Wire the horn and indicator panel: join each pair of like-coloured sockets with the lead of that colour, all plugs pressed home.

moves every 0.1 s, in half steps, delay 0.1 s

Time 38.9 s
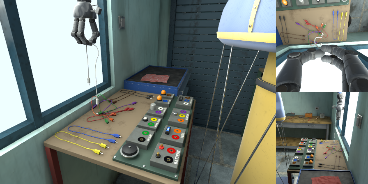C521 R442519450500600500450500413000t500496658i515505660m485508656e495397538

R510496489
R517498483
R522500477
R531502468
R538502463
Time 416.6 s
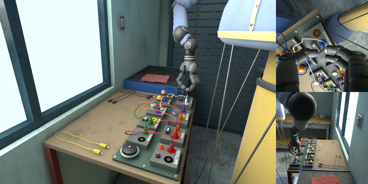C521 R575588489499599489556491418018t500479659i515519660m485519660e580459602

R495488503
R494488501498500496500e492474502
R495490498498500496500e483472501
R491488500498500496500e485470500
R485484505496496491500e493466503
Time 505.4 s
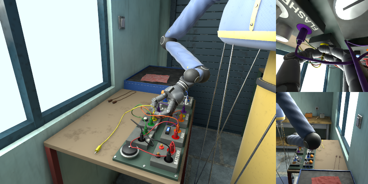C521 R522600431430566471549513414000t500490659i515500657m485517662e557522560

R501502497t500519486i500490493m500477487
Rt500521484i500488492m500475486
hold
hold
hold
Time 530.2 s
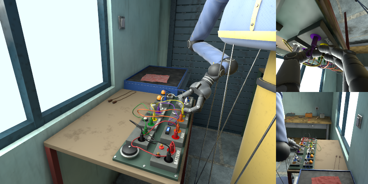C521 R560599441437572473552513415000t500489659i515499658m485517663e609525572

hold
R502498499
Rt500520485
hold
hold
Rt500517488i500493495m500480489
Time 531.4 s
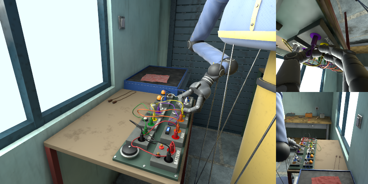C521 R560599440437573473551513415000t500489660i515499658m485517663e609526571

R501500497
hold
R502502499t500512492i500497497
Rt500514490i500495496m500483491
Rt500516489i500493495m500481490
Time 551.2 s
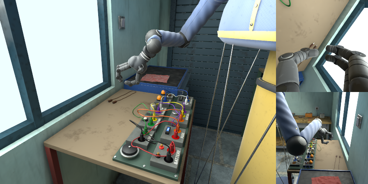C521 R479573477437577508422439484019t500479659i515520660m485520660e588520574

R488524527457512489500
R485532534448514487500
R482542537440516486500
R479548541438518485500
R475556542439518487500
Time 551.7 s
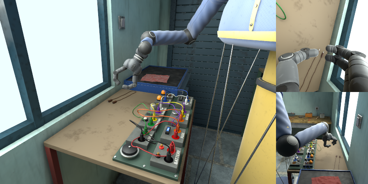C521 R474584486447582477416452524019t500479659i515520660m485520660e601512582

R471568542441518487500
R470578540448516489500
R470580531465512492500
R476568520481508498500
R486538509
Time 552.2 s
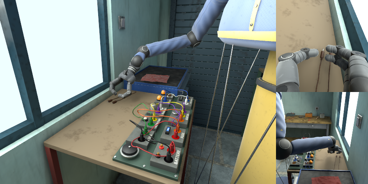C521 R466604495450572452417475550019t500479659i515520660m485520660e607519577

R496516502
R502504499
R502502499
R502500499500500500500
hold
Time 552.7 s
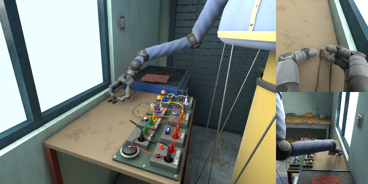C521 R465607495450572452417475550019t500479659i515520660m485520660e607521576

hold
R500504496500506500500
R499510494500512500500
R500510496500510500500
R501508497
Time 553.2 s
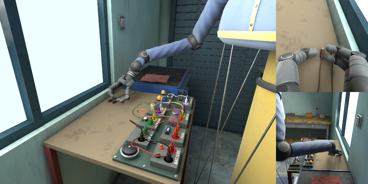C521 R465609495447572454420476555019t500479659i515520660m485520660e609523574

R506508495
R513506490
R516504486
R516502486m500499500
R516500486
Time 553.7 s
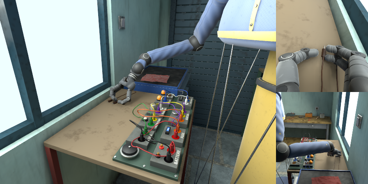C521 R467612493447572455420476555019t500479659i515520660m485520660e611525572

R516498486
R511500490
hold
hold
hold
R502500499m500500501
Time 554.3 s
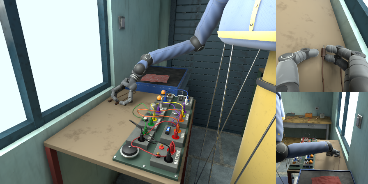C521 R469612491447572455420476555018t500479659i515520660m485519660e613525572

R502502499
hold
hold
Rt500505500i500495500m500495500
hold
Ri500495500m500495500
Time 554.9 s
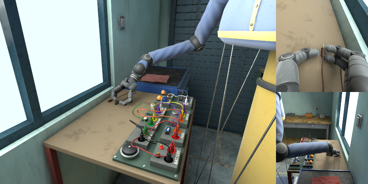C521 R469612491447572455420476555012t500482659i515516660m485518660e612525572

Rt500504500i500495500m500494500
Ri500495500
Rt500503500i500495500m500499500
Rt500504500i500495500m500500499
Rt500503498i500498499m500495498
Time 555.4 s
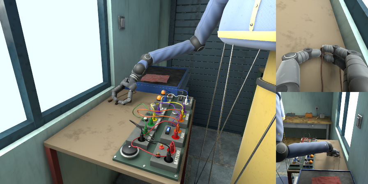C521 R469612491447572455420475555004t500487659i515509660m485517660e612525572

Rt500509493i500492495m500488495
Rt500515488i500487491m500481491
Rt500517487i500487491m500480489
Rt500518488i500490494m500477488
hold
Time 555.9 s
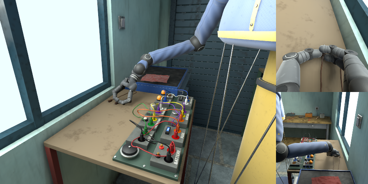C521 R469612491447572455420475555000t500489657i515501655m485518660e613525572

Rm500476488
Rt500518488i500491495m500475487
R504494498
R504480498
R513454500501496502500t500518488
R530428504505492506500t500515490i500494496m500478488
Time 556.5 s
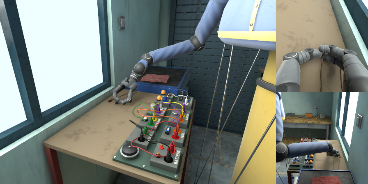C521 R469611491447572455420476555000t500490658i515500656m485517662e613524573

R550420508513480514500t500512493i500497498m500480490
R568430508520466524500t500509495i500499499m500483492
R576444511525458530500t500512493i500497497m500481490
R576458511529456533500t500514490i500495496m500480489
R571468511530456532500t500517489i500493495m500478488
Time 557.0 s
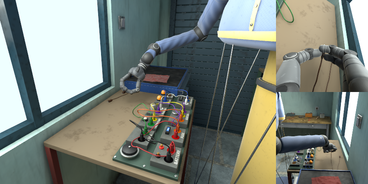C521 R486591494446570453416452526000t500489659i515501657m485517662e624500589

R569476512531456534500t500518487i500491494m500477486
R567480511531458534500t500520485i500490492m500475484
R566484509533458533500t500521485i500489492m500474484e561458509
R567488511536458534500e595500480
R569490512538460535500e596496480
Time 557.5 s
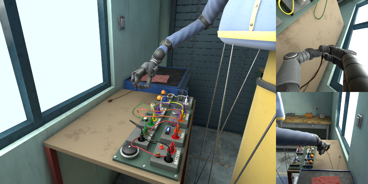C521 R504586498444567451435428474000t500490659i515500657m485517662e640487593

R569492512540460534500e571466496
R566496514542458533500
R563498513542458533500
R563500513544462533500
R562500511546462532500
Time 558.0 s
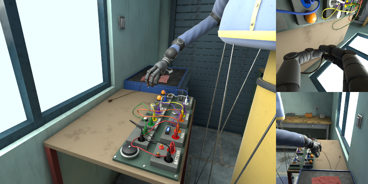C521 R522585503441567455478434428000t500490659i515500657m485517662e657476593

R564502510547462529500
R560504510543464526500e569484477
R552504511540468524500m500473483e599516448
R546506509536474521500e620542420
R548508509538474520500e621544409
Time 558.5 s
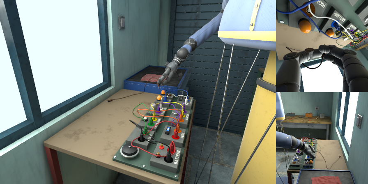C521 R538586507438569463520468407000t500490659i515500657m485517662e680476582

R548512509539472517500e610542405
R548516509538474515500e602540397
R549530510533478514500e586534405
R546542509525482511500e568528418
R529532506514490507500e540524439
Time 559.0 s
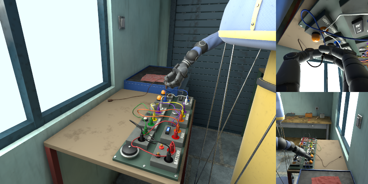C521 R553592510435571471544504410000t500490659i515500657m485517662e707487555

R508516503t500521484m500475486e521520464
R497508499t500520485i500491493e509520476
Rt500517488i500493495m500478489e506518480
Rt500514491i500495497m500481491
Rt500511493i500498498m500484492
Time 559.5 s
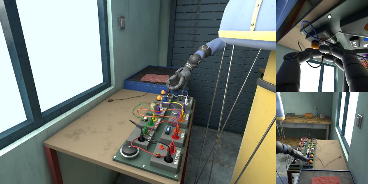C521 R555596511435570472546508412000t500490659i515500657m485517663e711492547

hold
R499500498i500498498
hold
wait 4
R497500497
hold
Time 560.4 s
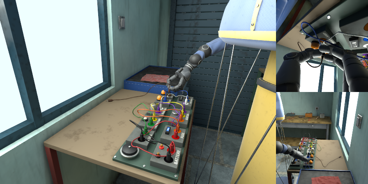C521 R555596511435570472546508412000t500490659i515501658m485517663e710492547

hold
hold
R499502507503496503500e504508489
R498508514505494506500e509516476
R498510510e507520472
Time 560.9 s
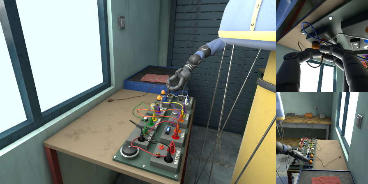C521 R555597512434570472548511413000t500490659i515501658m485517663e712493544

R499510498e505522473
R504506489e508514479
R509502482e510504484
R512498479
R512498479
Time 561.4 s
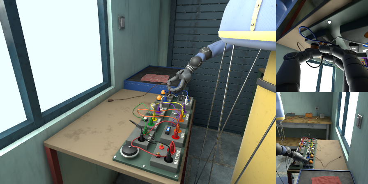C521 R557598510434569472549511413000t500490659i515501658m485517663e714496538

R512498479
R510498480
R502494490e507504486
R492490506e501512484
R481486522e494522487
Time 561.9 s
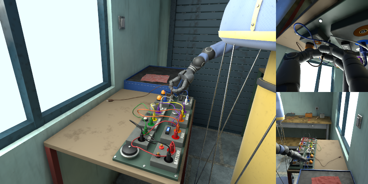C521 R559598507434569472549511413000t500490659i515501658m485517663e717496534

R475484531e488526492
R481488522e490518498
Re494506501
hold
hold
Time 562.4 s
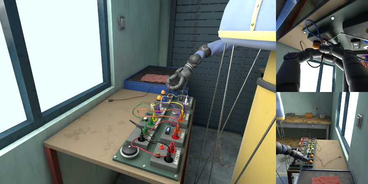C521 R555595512434569471549511413000t500490659i515501658m485517663e716501531

hold
hold
hold
R499490498497500503500e509504485
R502484499494502507500e514510465
R499484503496502506500e511512466
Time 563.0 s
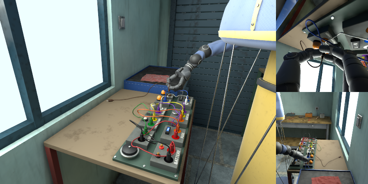C521 R556594512432567471548510413000t500490659i515501658m485517663e717502527

R494488507e502516479
R491498513e494520487
R490504516e490524487
R491512509e490526483
R496518500e492528477
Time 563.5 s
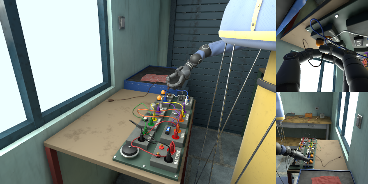C521 R554593515431566470547510413000t500490659i515501658m485517663e717506523

R498518496e493520481
R500514496
R504510489502500499500
R504508485
R506504484
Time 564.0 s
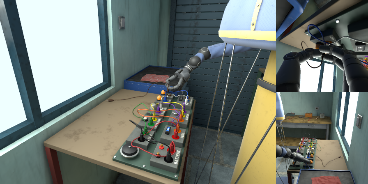C521 R555597514431566470547511413000t500490659i515501658m485517663e716511518

R505500487
R502498490
hold
hold
hold
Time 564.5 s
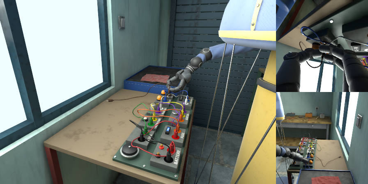C521 R556598512431566471547511413000t500490659i515501658m485517663e717511515

hold
R499500498498500501500
R499502498
R499502498
R499502498
R499504498
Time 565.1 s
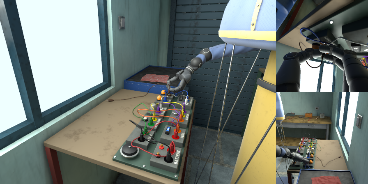C521 R556599512431565470547510412000t500490659i515501658m485517663e717511515

hold
R499502498
R499504498
Rt500512492i500496498m500483492
R499498498t500514490i500495496m500481490
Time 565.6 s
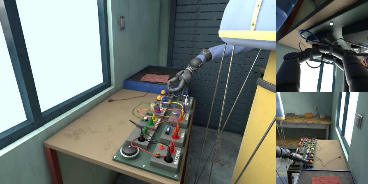C521 R556600512431565470547510412000t500490659i515501658m485517663e717511515

Rt500515490i500494496m500480490
hold
hold
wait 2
R497498497t500513491i500496497m500482491
Rt500511493i500497498m500484492
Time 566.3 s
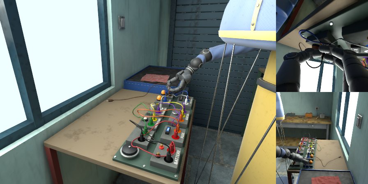C521 R556599512431565470547510412000t500490659i515500658m485517663e717511515

R496500495501500497500
hold
R498502496t500512492m500483492
hold
R499502498t500514490i500495496m500481490
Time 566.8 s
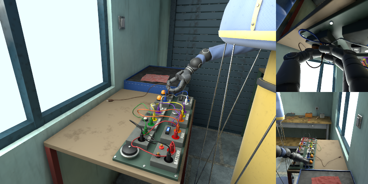C521 R556599512431566470547510412000t500489660i515500658m485517663e717511516

Rt500517488i500493495m500480489
R498502496t500519487i500491494m500478488
Rt500520485i500490493m500476486
R499504498t500522483i500489492m500474485
R499506498
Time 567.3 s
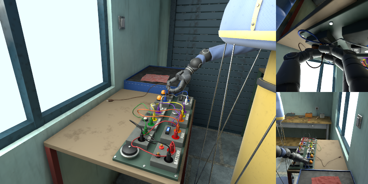C521 R556600512431566470547510413000t500490659i515500658m485517663e717511516

R498506496
Ri500489492
R499498498
hold
hold
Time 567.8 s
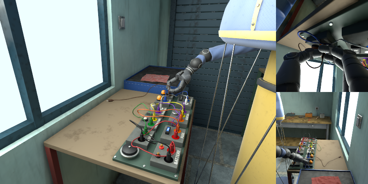C521 R556600512431566470547510413000t500490659i515499657m485517663e717511516

hold
hold
hold
R498502496t500519486i500492494m500477487
R498504496501500502500t500516489i500494496m500479489
Rt500514490i500496496m500481490
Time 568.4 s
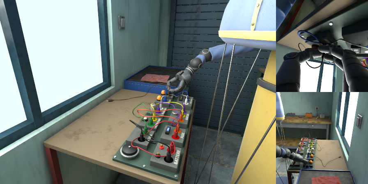C521 R556600512431566470547511413000t500490659i515499658m485517663e717511515

R499506498t500516489i500494495m500479489
Rt500519487i500492494m500477487
R498506496t500520485i500491493m500476486
Rt500522483i500489492m500474485
hold
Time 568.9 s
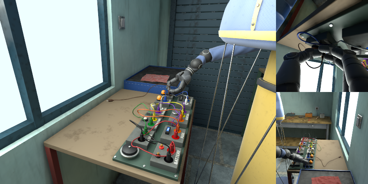C521 R556601512431566471547511413000t500490659i515499657m485517663e717512515

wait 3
R498500496t500519485i500492493m500476486
R498498496t500508493i500504498m500487492
Rt500494498i500516502m500499496
R498496496t500488500i500516502m500504497
R499490498t500488500i500520504
R502488499501500497500t500492501i500516502m500505500
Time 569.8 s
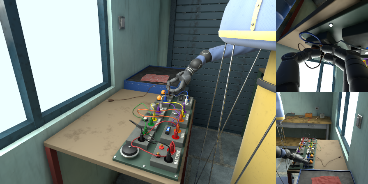C521 R556600512431566470547511413011t500482658i515513659m485518660e717511515

R505488497508494490500t500498500i500507501m500502500
R506486495516486482500i500501500
R506482493519480478500t500501500i500497500
R505482491520478476500
R504482489521476473500
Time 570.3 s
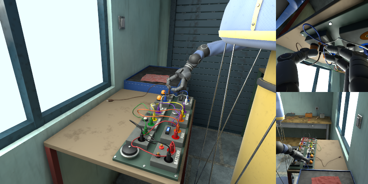C521 R558597511444578472558513420021t500478659i515521660m485521660e711506533

R506482489522476472500e424484617
R505484491521478475500e419498597
R505484491520480476500e407494603
R505484491518482476500
R505484491518482476500
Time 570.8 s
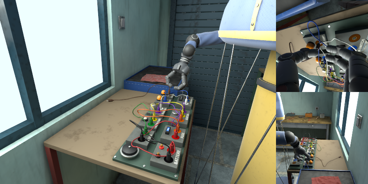C521 R560593509468593480576512436020t500478659i515521660m485521660e689503560

R505486491516482477500e372494595
R506488493516482477500e372512570
R505488491515484480500
R500486491515484480500
R499490489510488484500e356466571
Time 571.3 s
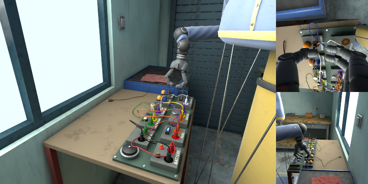C521 R562589507488599491587506450020t500478659i515520660m485521660e653501582

R496494491508492488500e385464556
R497494488506492489500e393464545
R495492485507492490500e386460544
R497492488507494490500e387456537
R494494492505496491500e401456528
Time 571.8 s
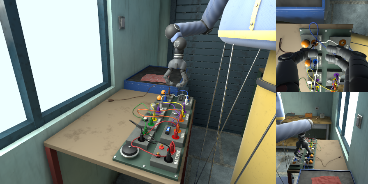C521 R561588505497600499591502458020t500478659i515520660m485521660e621492594

R482498484e423472516
R472502478e438488504
R467510480e445492501
R464526488e454488501
R469536495e467482504
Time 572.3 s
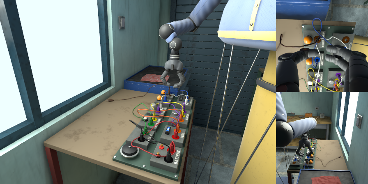C521 R554590502500600500591500459020t500478659i515520660m485521660e602490595

R482540499500500500500e479478507
R494534501e489478510
R500520500e493478510
R503508497e498480510
hold
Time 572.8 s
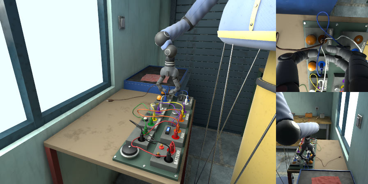C521 R550599502501600500591500459020t500478659i515520660m485521660e597488595

hold
hold
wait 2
R504496498
hold
hold
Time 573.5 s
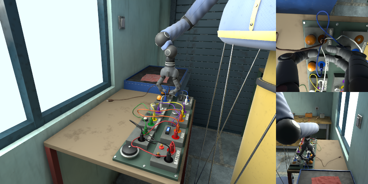C521 R550599502501600500591500459020t500478659i515520660m485521660e597488595

R503498497
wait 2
R498504496t500499500i500502500m500501500
R496512495
R497518495m500501500
R501520497t500499500
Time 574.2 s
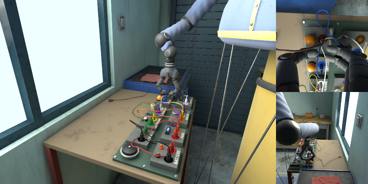C521 R550602501501600500591499459022t500477659i515522660m485521660e598490594

R503516497
R501510497
R501504497
hold
hold
